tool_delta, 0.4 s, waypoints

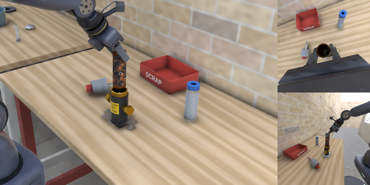R -47 426 994, 46 80 39, 63 1 -77, 41. Base. Camera 1509, 1 49 87, 100 -2 0

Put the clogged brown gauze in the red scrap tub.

R545489490501500500491 B500500500
